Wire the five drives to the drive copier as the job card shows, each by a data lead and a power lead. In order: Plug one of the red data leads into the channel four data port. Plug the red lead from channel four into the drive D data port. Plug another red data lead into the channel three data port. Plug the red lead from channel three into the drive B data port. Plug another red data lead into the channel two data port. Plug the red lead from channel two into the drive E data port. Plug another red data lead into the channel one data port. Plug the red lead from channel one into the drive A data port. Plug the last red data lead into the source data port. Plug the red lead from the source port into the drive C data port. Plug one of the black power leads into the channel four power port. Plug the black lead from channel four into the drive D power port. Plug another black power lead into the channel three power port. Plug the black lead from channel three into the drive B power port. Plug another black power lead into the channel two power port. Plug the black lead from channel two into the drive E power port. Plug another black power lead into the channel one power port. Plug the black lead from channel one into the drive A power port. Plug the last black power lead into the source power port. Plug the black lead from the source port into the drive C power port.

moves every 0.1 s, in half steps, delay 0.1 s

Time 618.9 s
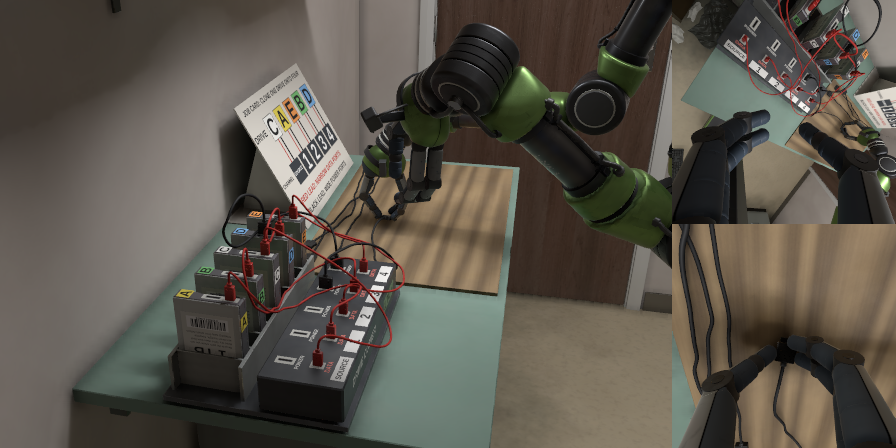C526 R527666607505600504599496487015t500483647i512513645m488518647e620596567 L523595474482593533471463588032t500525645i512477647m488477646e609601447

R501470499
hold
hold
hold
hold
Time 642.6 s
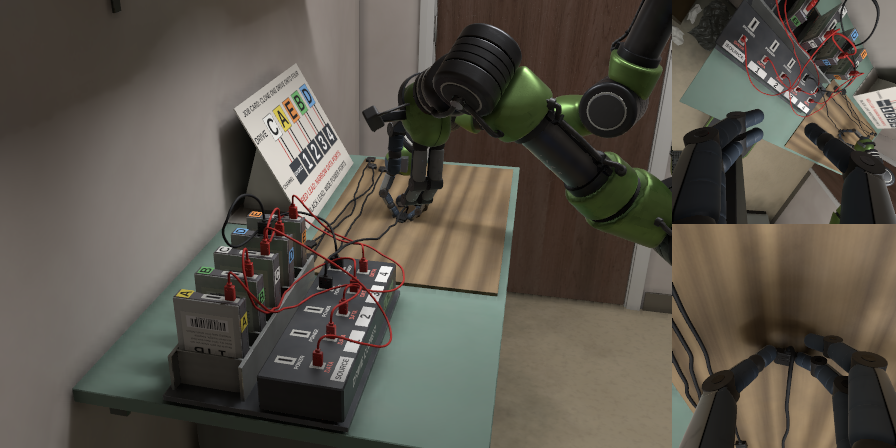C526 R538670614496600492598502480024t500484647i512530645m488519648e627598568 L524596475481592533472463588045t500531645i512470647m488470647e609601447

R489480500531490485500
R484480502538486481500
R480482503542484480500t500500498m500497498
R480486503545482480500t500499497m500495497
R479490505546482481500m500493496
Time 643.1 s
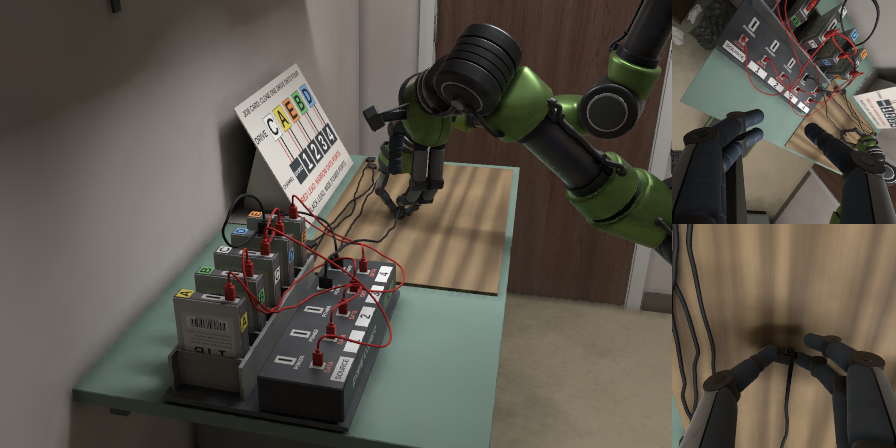C526 R536666615505599512599496487023t500484646i512530646m488519647e625597566 L524595475481592533472463588045t500531645i512470647m488470647e609601447

R480492503546480481500m500492496
R482496502545482482500t500504499m500492498
R484498502545484485500t500507500m500492499
R486500503542486488500
R489500500542486488500
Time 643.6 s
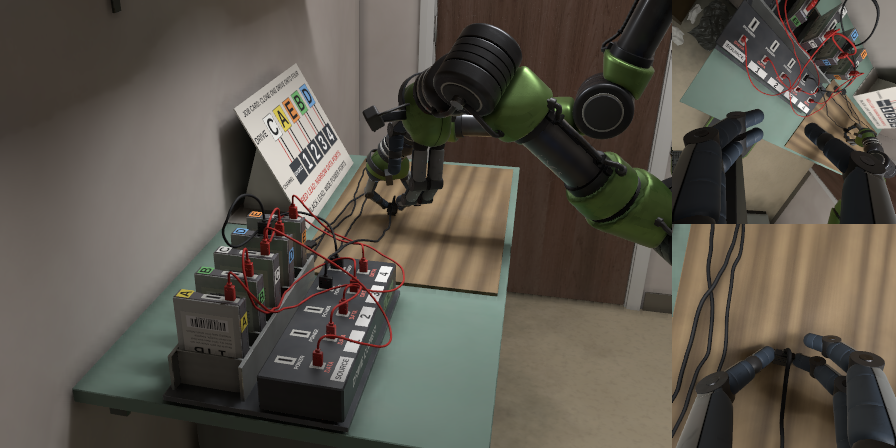C526 R531665617515587546599484497023t500482645i512530646m488516646e620596563 L524596475481592533472463588045t500531645i512470647m488470647e609601447

R492502500541488490500
R494506497537490491500
R497508497528492494500
R499508499
R500508500
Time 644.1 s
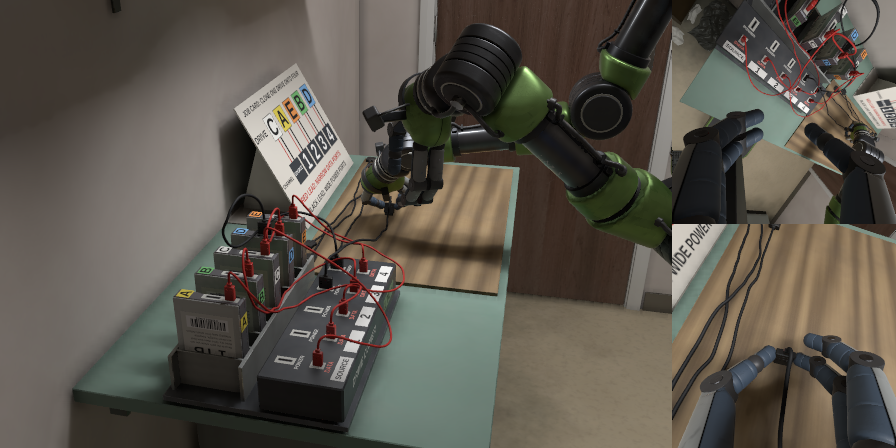C526 R529666617516572568598478500023t500483646i512530646m488517647e618596561 L524596475481592533472462588045t500531645i512470647m488470647e609601447

R501506499
R500506494
R500504489
R500504486
R500502486t500502499m500499499
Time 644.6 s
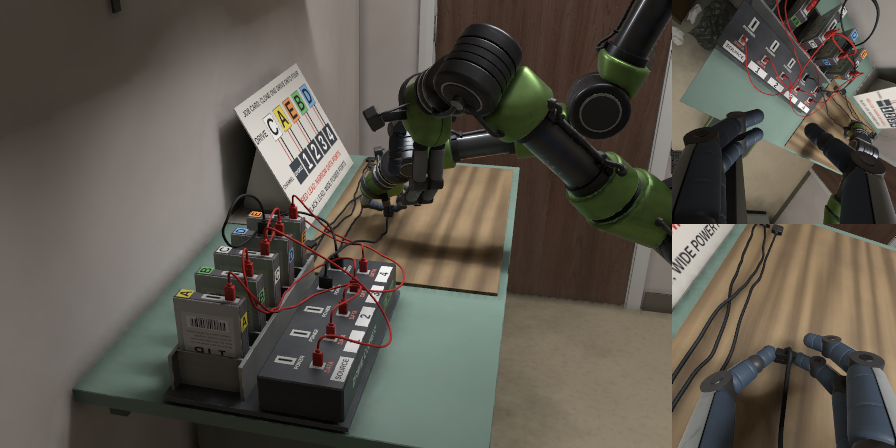C526 R529667617516570569598478500023t500483646i512530646m488517647e617596560 L524595475481592533472462588045t500531645i512470647m488470647e609601447

R500502486t500503499
R500502486497500500500t500504498m500497498
R500500489496500501500t500505498m500495498
Rt500505498m500493498
Rt500505499m500490498
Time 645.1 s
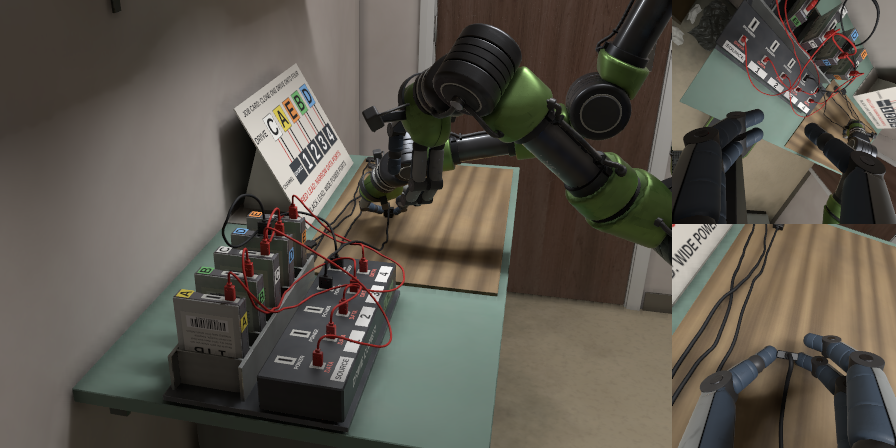C526 R528667614516571568598478500023t500484645i512530646m488519647e617596560 L524596475481592533472462588045t500531645i512470647m488470647e609601447

hold
hold
hold
hold
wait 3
R500502497496500501500
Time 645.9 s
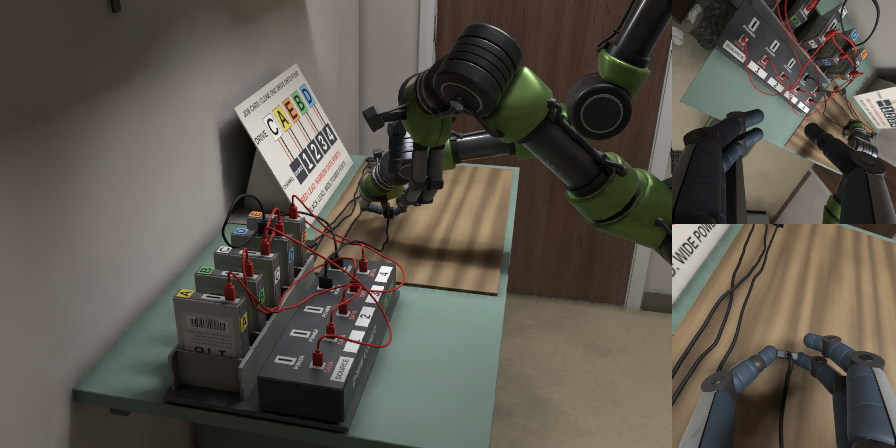C526 R528667614516572568598478500022t500484646i512530646m488518647e617596560 L524596475481592533472462588045t500531645i512470647m488470647e609601447

R500502494493500502500
R500504492489500503500
R498504490489502503500t500499500m500497499
R498506490486502503500m500495498
R500506492483500503500m500493497
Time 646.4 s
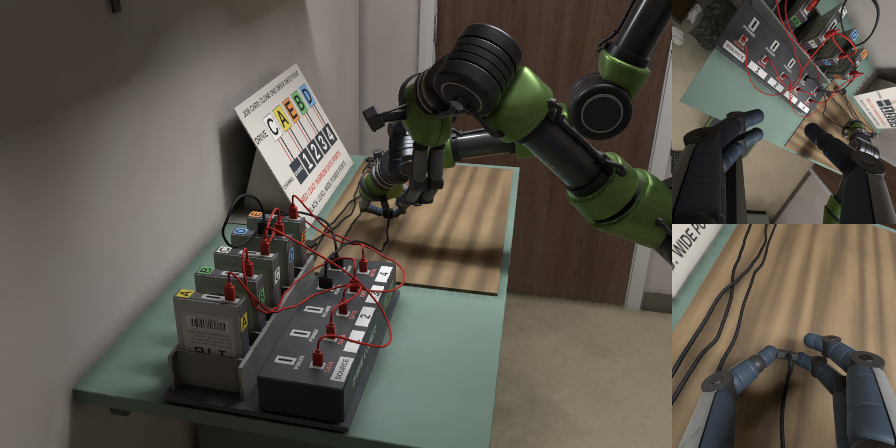C526 R528668612515576564598479501023t500483646i512530646m488519647e617596560 L524596475481592533472462588045t500531645i512470647m488470647e609601447

R501504493477500506500t500502499m500492497
R501502496470500507500t500501500m500499500
R503500497463502509500m500503501
R501500501459504510500m500504502
R501500501459506510500
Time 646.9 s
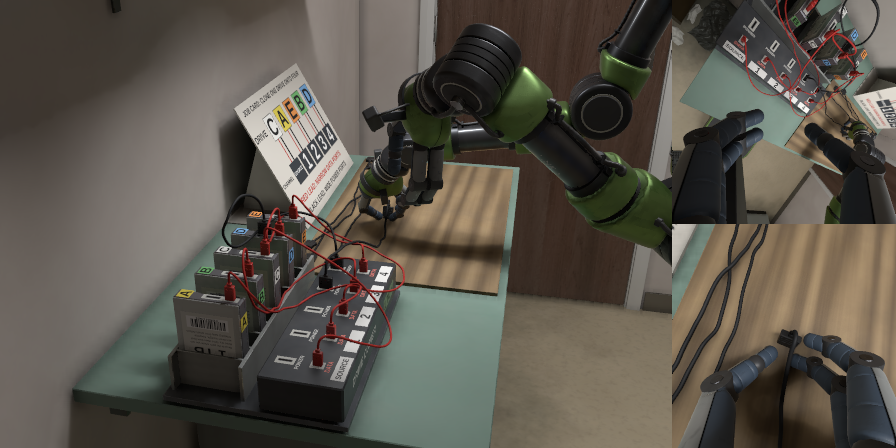C526 R528669611512585551599483504020t500484645i512530646m488513645e619596561 L524596475481592533472462588045t500531645i512470647m488470647e609601447

R503500503459506510500
R503502503458506512500m500502500
R503502503458506512500t500498500
R501502501461506512500t500497501m500503501
R503500500463506512500t500496501
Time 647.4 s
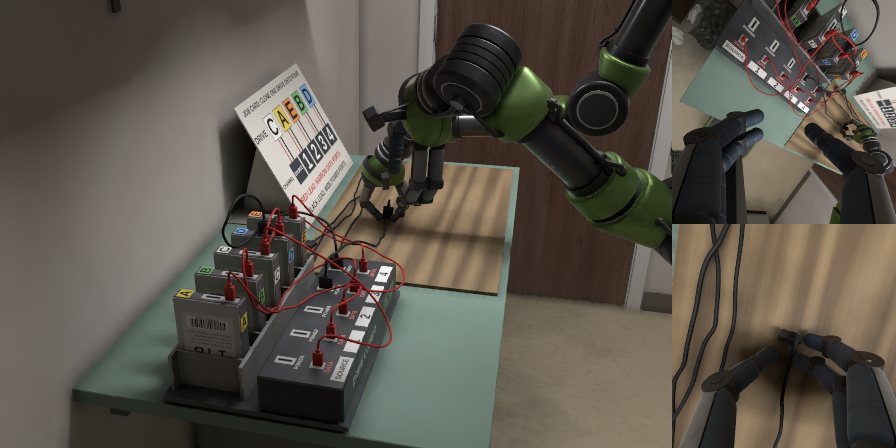C526 R528670611506598521600493503021t500485645i512530646m488516646e619596566 L524596475481592533472462588045t500531645i512470647m488470647e609601447

R503500500475504509500t500496502
Rm500500501
hold
Rt500502499m500497499
Rt500504498m500496498
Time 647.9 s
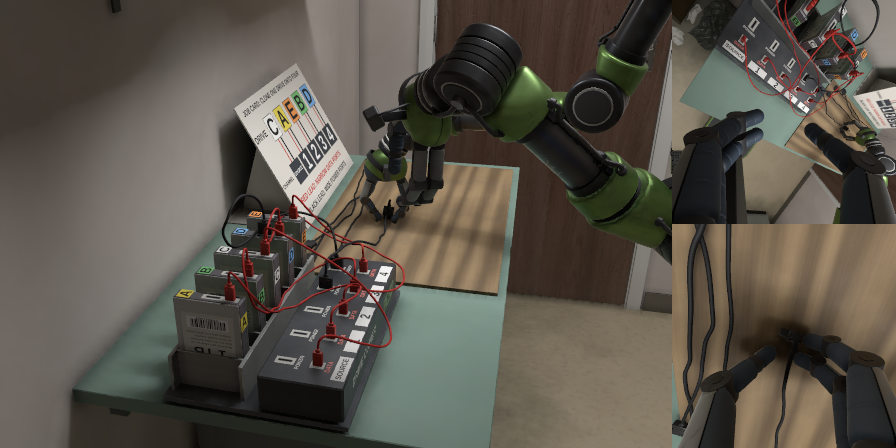C526 R528670611502600507600498502023t500483646i512530646m488517647e620595568 L524595475481592533472462588045t500531645i512470647m488470647e609601447

Rt500505497m500496497
Rt500504498m500499499
Rt500490500i500502500m500510501
Rt500486501m500514501
Rm500512501
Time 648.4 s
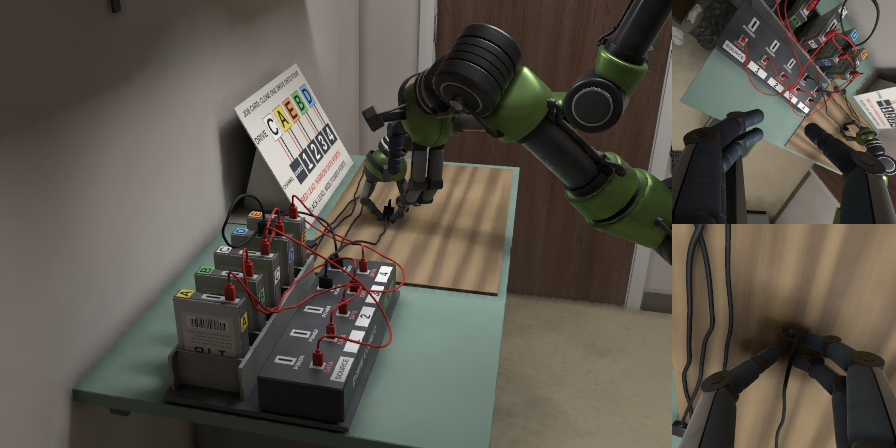C526 R528670611502600507600498502020t500485644i512530646m488516645e620595568 L524596475481592533472462588045t500531645i512470647m488470647e609601447

Rt500494501
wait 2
Rt500498501
Rt500497501
hold
Rt500497501
hold
Rt500497500
hold
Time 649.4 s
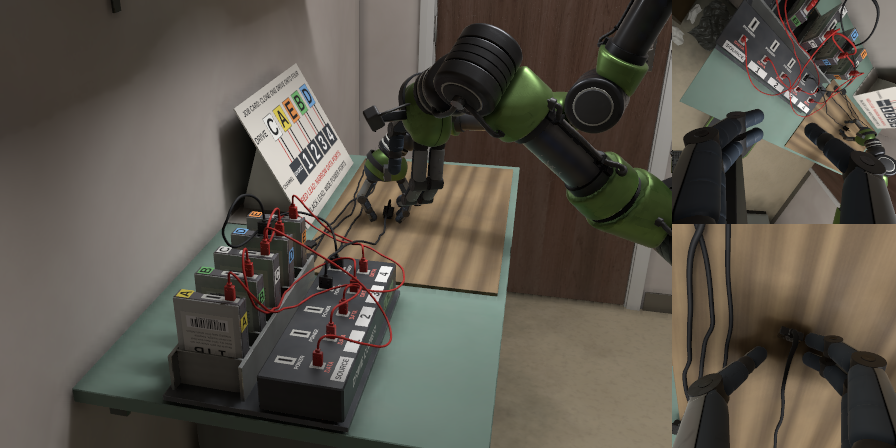C526 R528670611502600507600498502041t500471645i512531646m488528646e620595568 L524596475481592533472462588045t500531645i512470647m488470647e609601447

Rt500498499
Rt500499499
R500494500t500501499
R501482499t500502500
R503470503493500502500
R506464511483500503500t500501501
R507460518472500506500
R507458524466500509500
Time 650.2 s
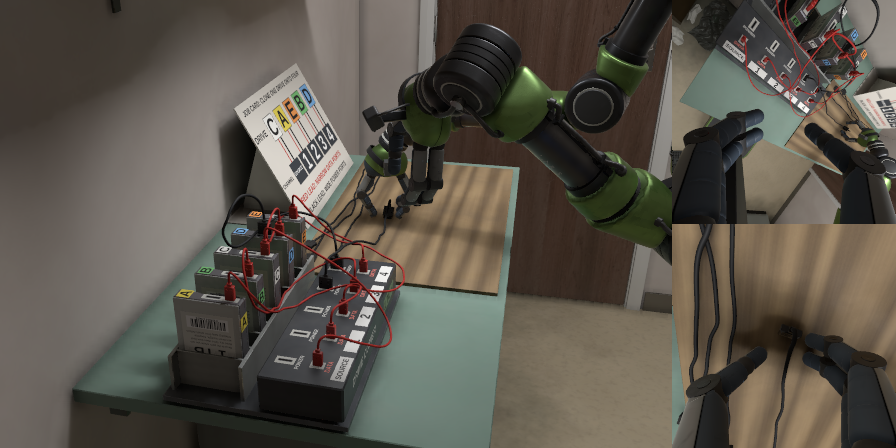C526 R528667611501600504600499502039t500473645i512531646m488528646e620596569 L524596475481592533472462588045t500531645i512470647m488470647e609601447

R509460523465500510500
R507460524465500510500
R506466520470500507500
R504476513480500506500
hold
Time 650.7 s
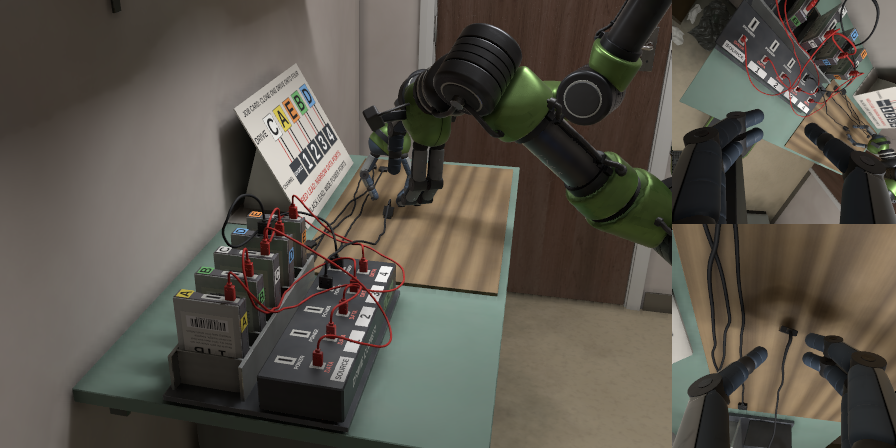C526 R529658615494598479600506501039t500473646i512531646m488528646e618593576 L524596475481592533472462588045t500531645i512470647m488470647e609601447

hold
hold
hold
R501464499t500502500i500496500m500496500 L497504509499502496500
R503426497i500495500 L493510521494502492500
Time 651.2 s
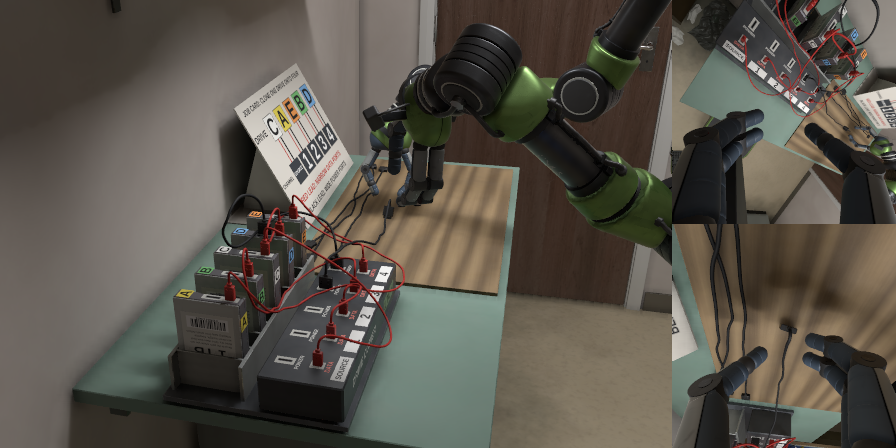C526 R529657616493597477600507501039t500473646i512531646m488528646e618593576 L524596475481592533472463588045t500531645i512470647m488470647e609601447

R503390497 L488516533491504489500
R506374494500498500500i500495500 L485520541487504487500
R513370484501494504500t500505499i500497500m500497500 L481524551483504486500
R521370476502490507500t500501500m500500501 L475530563479504485500
R533378457503482511500t500499500m500501500 L470536580471504483500
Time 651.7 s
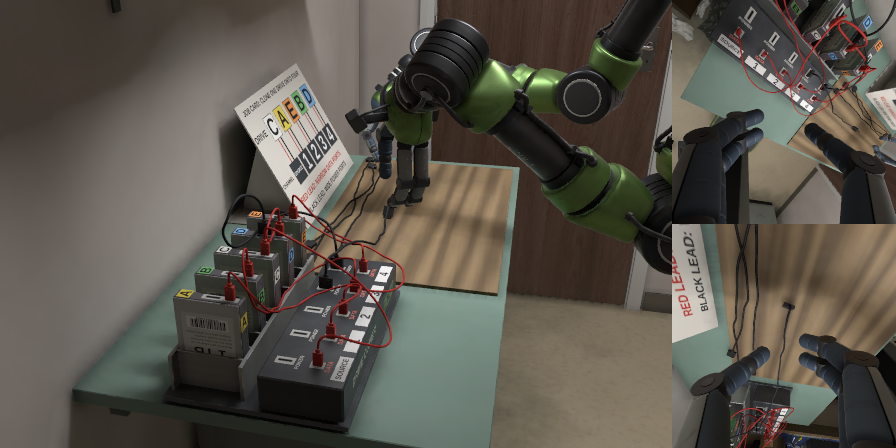C526 R530633614492597478600509503029t500477645i512524646m488523647e620594575 L520600484491597524471474592045t500531645i512470647m488470647e601600449

R543388444504474515500m500501500 L467542594466504483500
R553400429506466520500 L466546607457502486500
R560408419507460524500 L466548615450500491500
R565416413507456527500 L468548619445500499500
R568422410509454528500 L469546621441500509500
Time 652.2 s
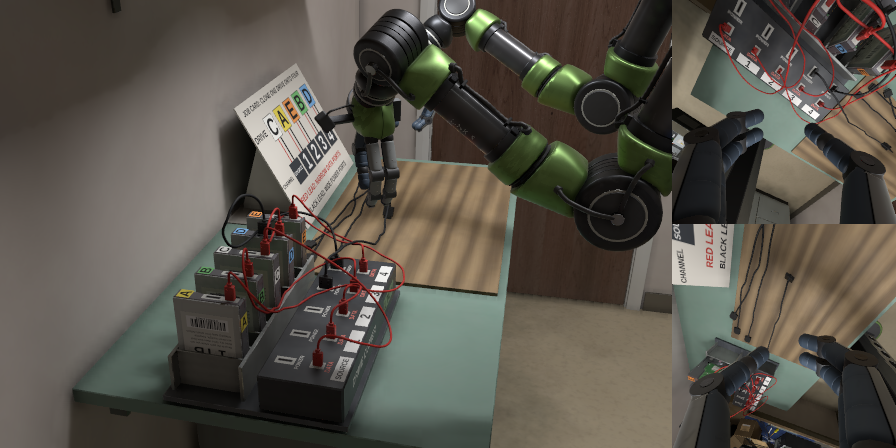C526 R540612600483596480594522526032t500475645i512524646m488524647e629598568 L513610504501600494471506596045t500531645i512470647m488470647e587595460

R568426410510454530500 L473544619441502518500
R567430411513454530500 L478540615441506526500
R563436419513458530500 L482534605445510530500
R554444430512464525500 L486528589452514532500
R536462451509474517500 L492518560469512523500
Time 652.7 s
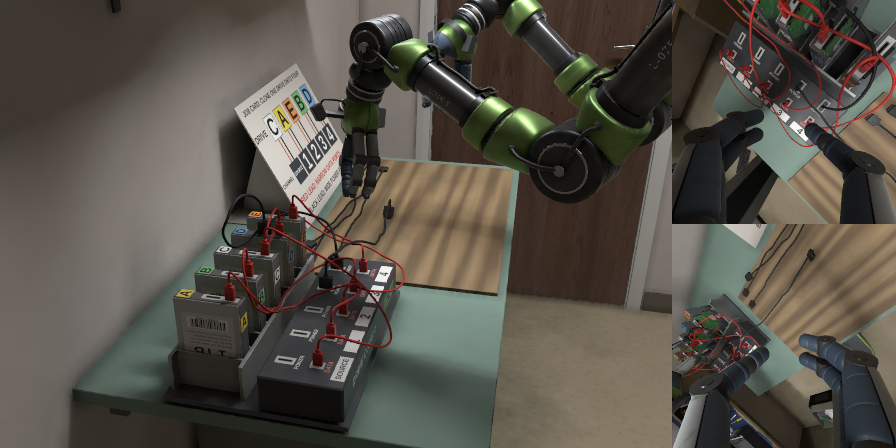C526 R551599585470594482578535552032t500475645i512524646m488524647e638600561 L508618524488590458471537588045t500531645i512470647m488470647e582589476

R519480471
hold
hold
hold
R501498499
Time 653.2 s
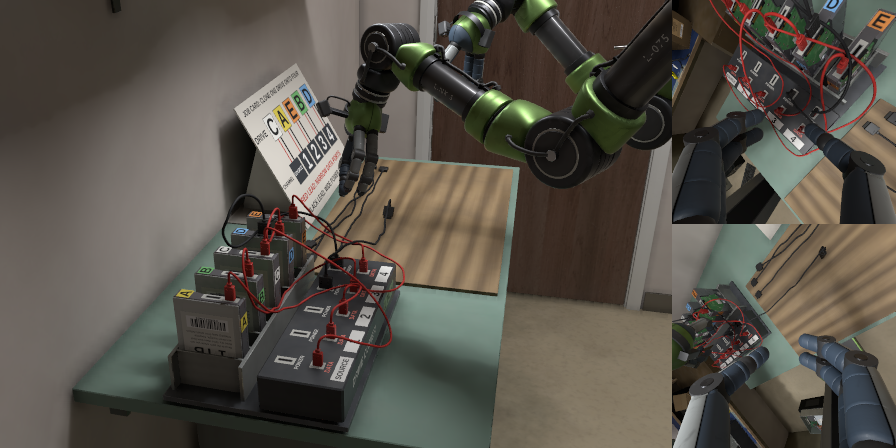C526 R554596581467593482571537560032t500475645i512524646m488524647e641601559 L507619530479584450471543585045t500531645i512470647m488470647e583587483

hold
hold
L501498496
hold
hold
B500498500
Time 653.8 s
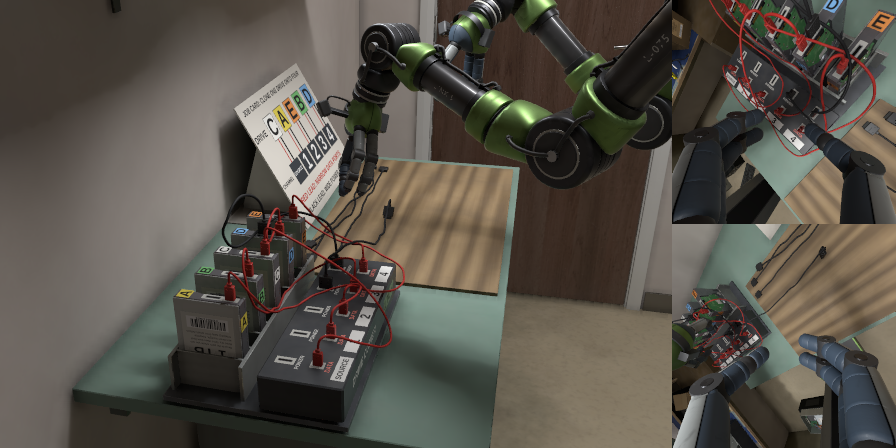C526 R554596581467593482571537559032t500475645i512524646m488524647e641601559 L507619530479584450471543586045t500531645i512470647m488470647e583587483

B500492500
B500483500
R503500503499500501500 L503498503499500501500 B500474501
B500466501
B500458501
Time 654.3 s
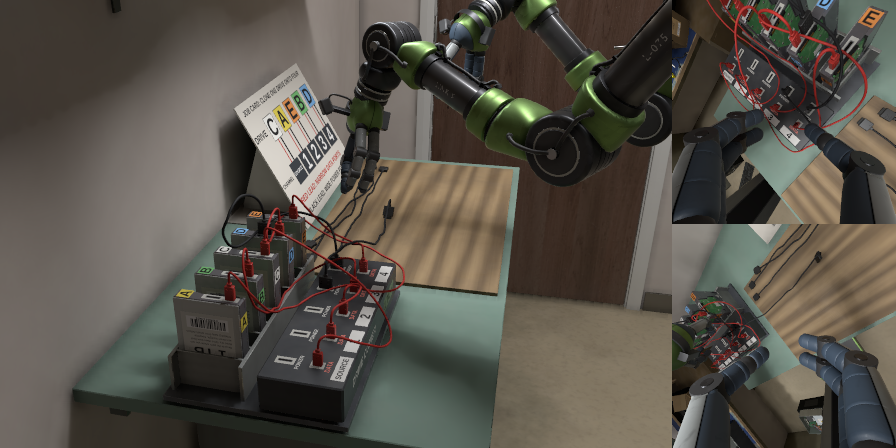C526 R555596585467593482571537560032t500475645i512524646m488524647e643601565 L508619534479584451471543586045t500531645i512470647m488470647e584587489

B501451501
B501446501
L503500500 B500443501
R503498500 B500440501
B500437501
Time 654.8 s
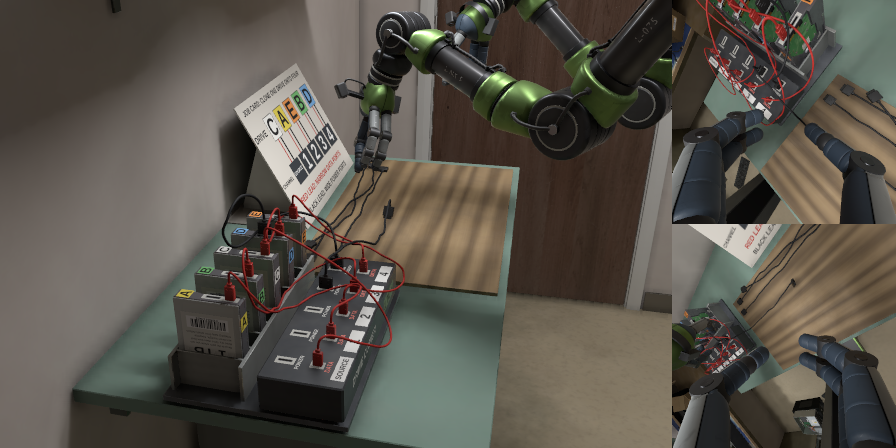C526 R562596612467592481571538560032t500475645i512524646m488524647e650601590 L515619560479584450471543585045t500531645i512470647m488470647e592587514

B500437501
B500438501
B501440501
B501444501
B500449500
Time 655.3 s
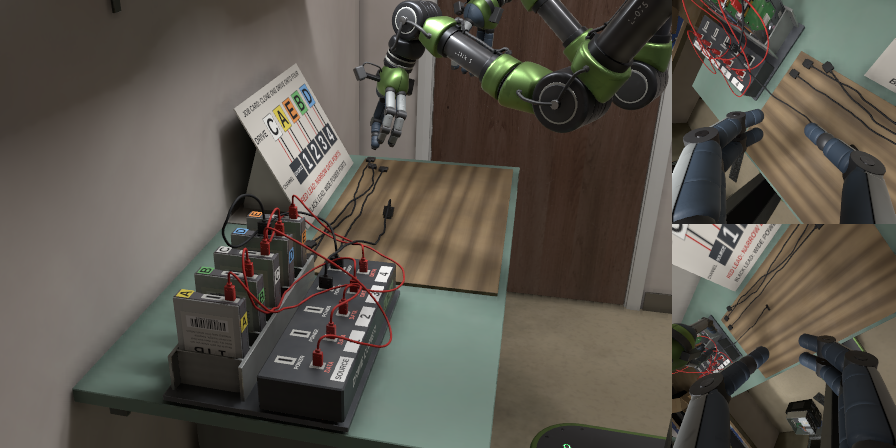C526 R572596647467592481571538560032t500475645i512524646m488524647e660601628 L525619595479584450470544585045t500531645i512470647m488470647e602587551

B500455500
B500462501
B500469501
B500478500
B500487500
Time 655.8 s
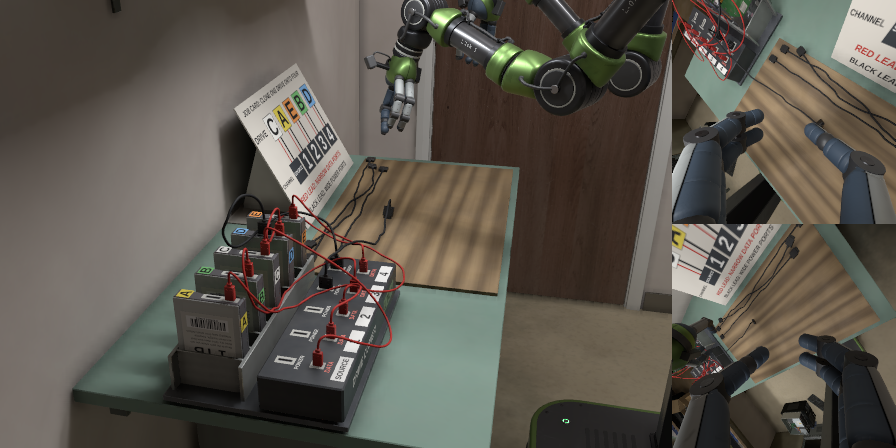C526 R577596666467592481570538560032t500475645i512524646m488524647e664601644 L530619614479584450470544585045t500531645i512470647m488470647e607587567

hold
hold
hold
hold
hold
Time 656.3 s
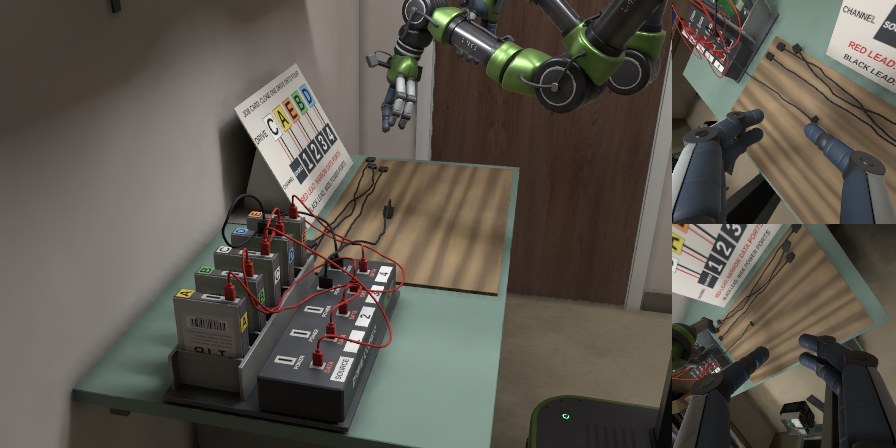C526 R577596668467592481570538560032t500475645i512524646m488524647e665601647 L531620616479584450470543585045t500531645i512470647m488470647e607587570

L509530514
L512562522501500501500
L517594528
L519608529503502503500
L516618527
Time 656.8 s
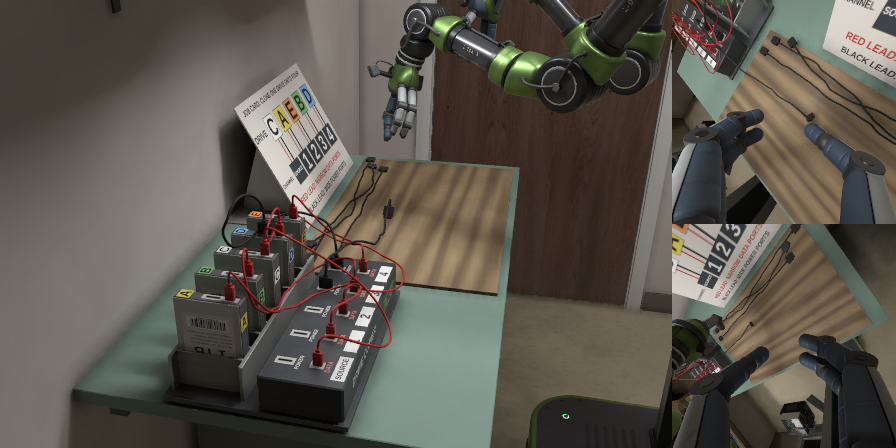C526 R578596669467592481571538560032t500475645i512524646m488524647e665601647 L532627619479584450470543585045t500531645i512470647m488470647e609587571

L512622520
L507618513
L506612506
L504596501
L503578497
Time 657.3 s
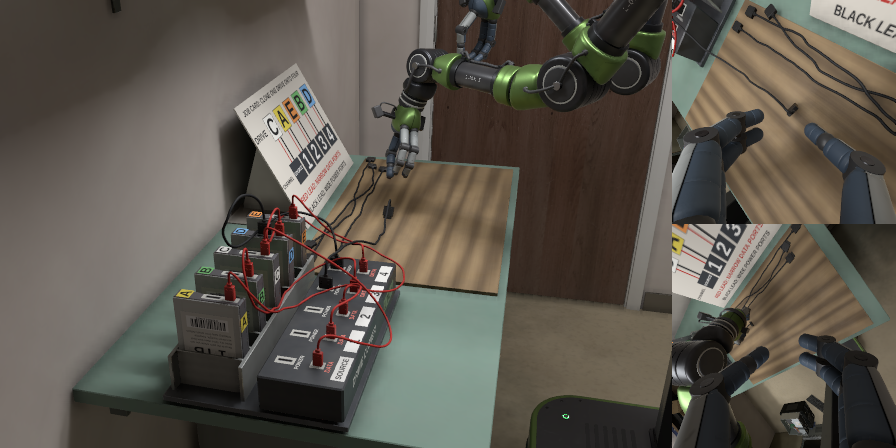C526 R578596668467592481571538560032t500475645i512524646m488524647e665601647 L534651623478584450470543585045t500531645i512470647m488470647e609587572

L503548497
L503524497
L501508499
hold
hold
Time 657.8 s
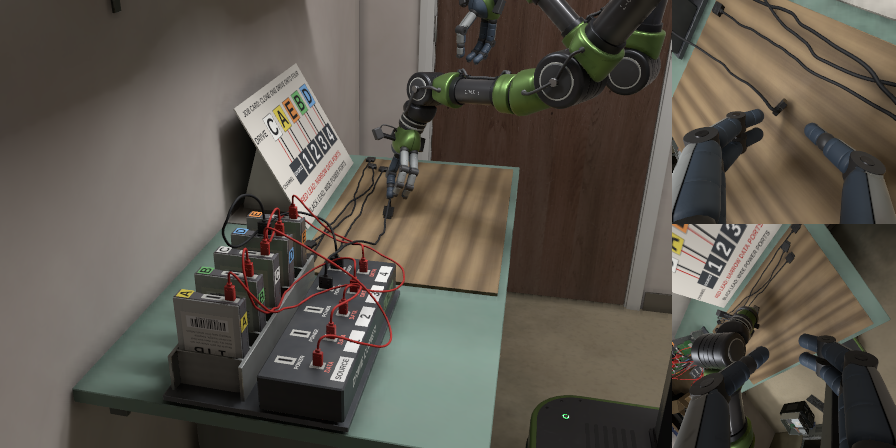C526 R578596668467592481571538560032t500475645i512524646m488524647e665601647 L534662624478584451470542586045t500531645i512470647m488470647e608586574

hold
Lt500482500i500494500m500488500
Lt500481500
hold
hold
hold
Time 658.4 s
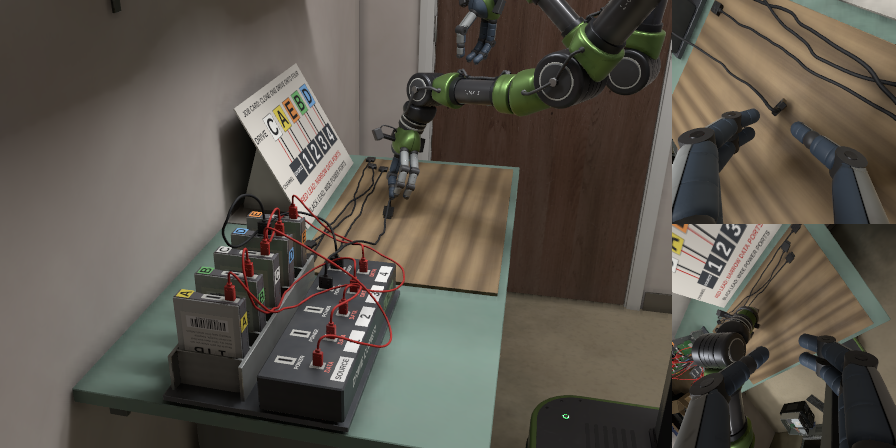C526 R578596668467592481571538560032t500475645i512524646m488524647e665601647 L534662624478584451470542586035t500515646i512465647m488459647e608586574

hold
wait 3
L494508486511500497500
L490516476521500495500
L487524470520500497500
L490526473
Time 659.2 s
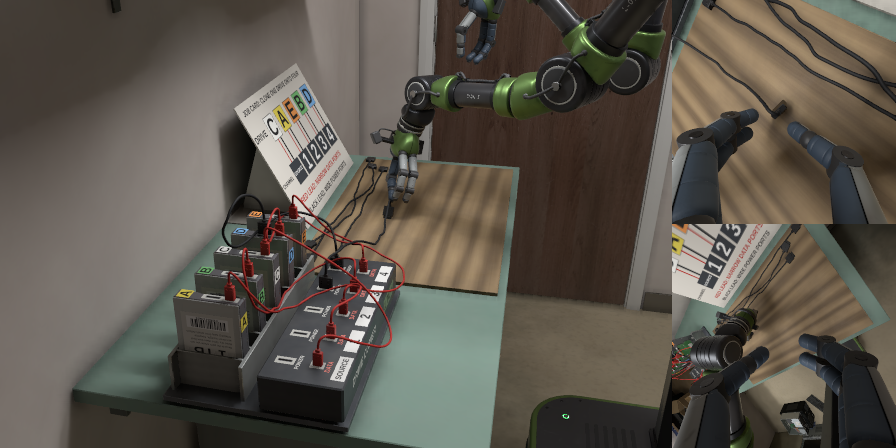C526 R578596668467592481570538560032t500475645i512524646m488524647e665601647 L533664622479587456471537588034t500513645i512464647m488458647e609587571

R501498496 L494524480
L494520483
L496516487
L496512487
hold
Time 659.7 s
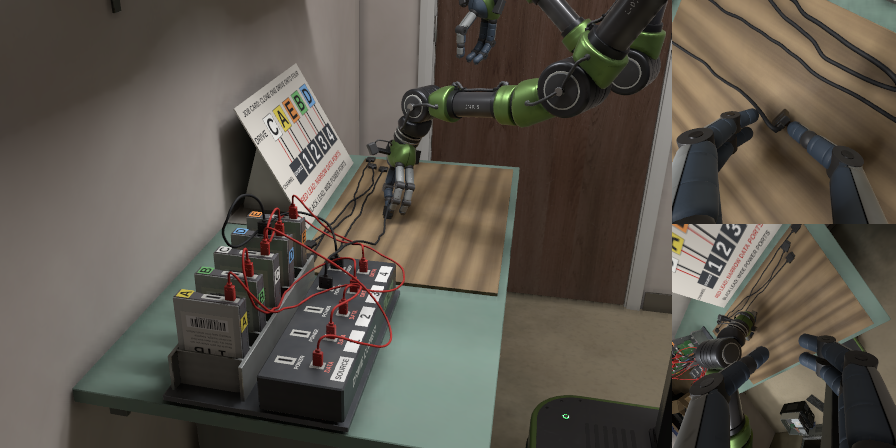C526 R578596668467592481571538560032t500475645i512524646m488524647e665601647 L531668618479589459471534589034t500513645i512464647m488458647e609589568

hold
hold
hold
Li500519500
hold
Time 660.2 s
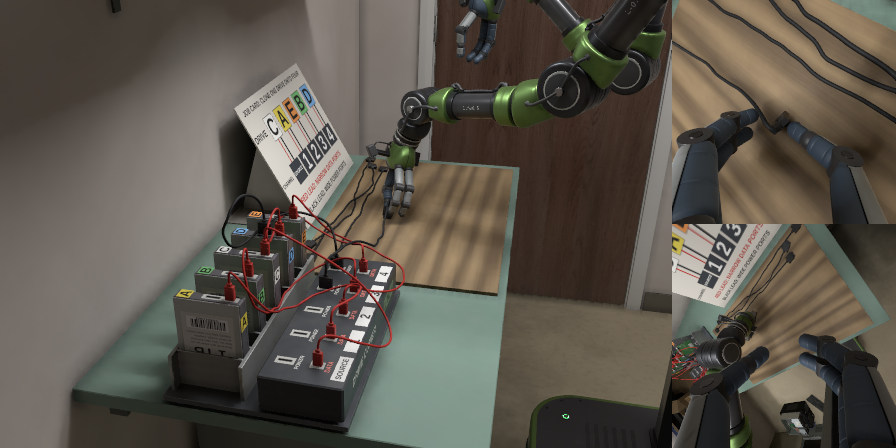C526 R578596668467592481571538560032t500475645i512524646m488524647e665601647 L531669618479589459471534589034t500512645i512465647m488458647e608589568

Lt500500501
hold
hold
Lt500501501
Lt500501500i500501500
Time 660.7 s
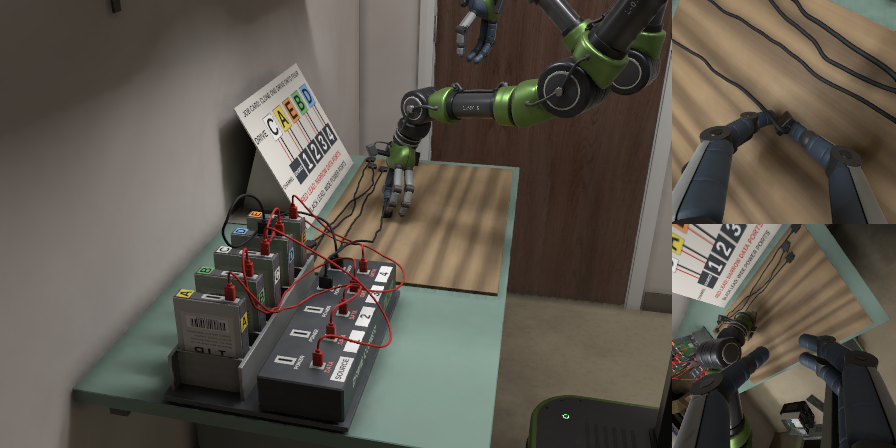C526 R578596668467592481571538560032t500475645i512524646m488524647e665601647 L531669618479589459471534589025t500512646i512483647m488458647e608589568

Lt500502500
Lt500502499
Lt500502499
hold
Lt500502501
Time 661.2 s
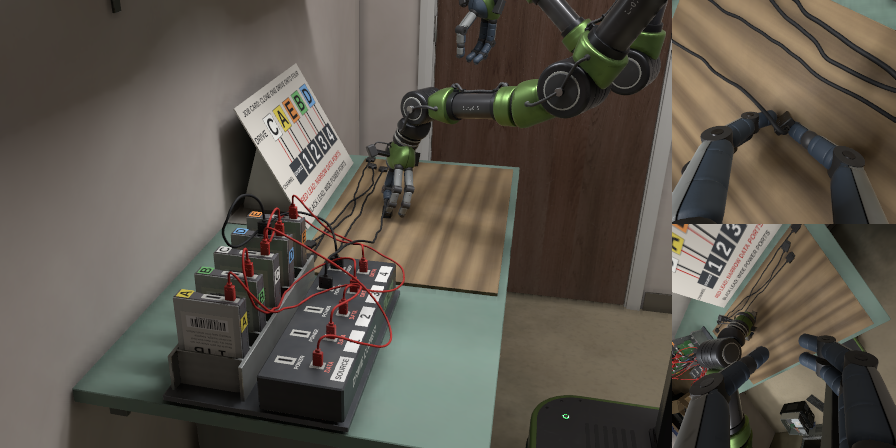C526 R578596668467592481571538560032t500475645i512524646m488524647e665601647 L531669618479589459471534589025t500513645i512484647m488458647e608589568

Lt500501502
hold
Li500519492
Lt500489497i500523489
Lt500479491i500520489
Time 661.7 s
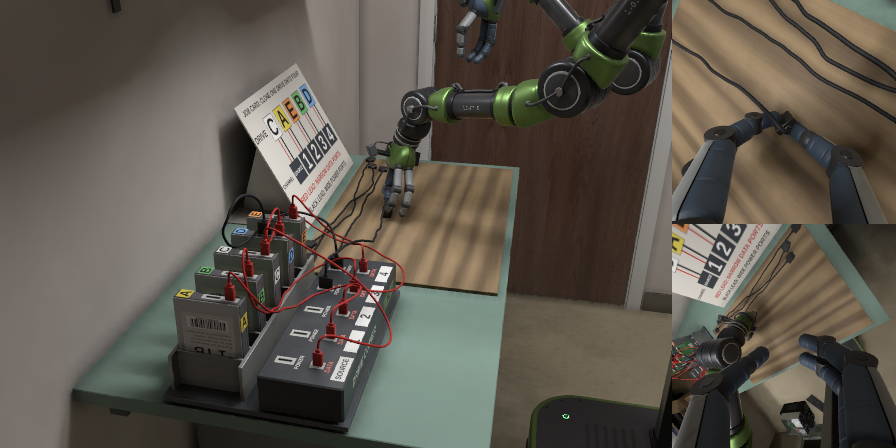C526 R578596668467592481571538560032t500475645i512524646m488524647e665601647 L531669618479589459471534589019t500512646i512495642m488458647e608589568

Lt500480490i500522485
Li500525484
Lt500485492i500526483
hold
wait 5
L500484492
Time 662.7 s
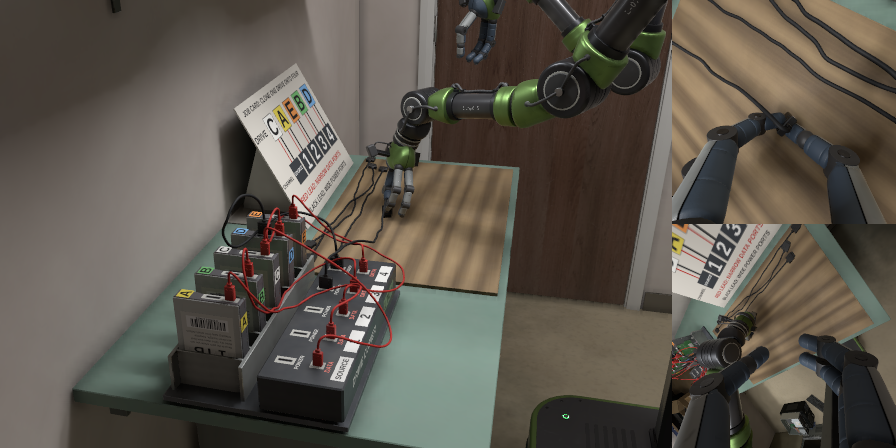C526 R578596668467592481571538560032t500475645i512524646m488524647e665601647 L531669618479589459471534589016t500508645i512493642m488458647e608589568

L497468483
L494444472501500499500
L494424460504498499500
L497406452508496497500
L505396446515494496500
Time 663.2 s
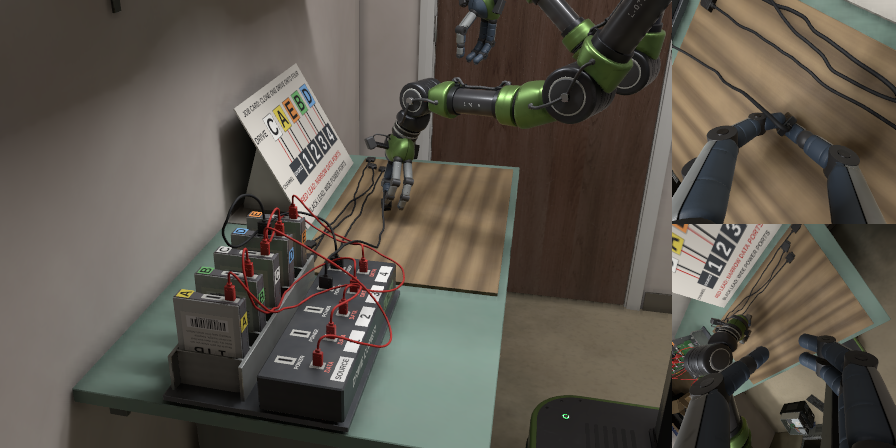C526 R578596668467592481571538560032t500475645i512524646m488524647e665601647 L530662614479589460471534590016t500508645i512493642m488458647e610591564

L512388442523492494500
L519384440530492493500
L526382439534494494500
L532380439537496497500
L536378437538500501500
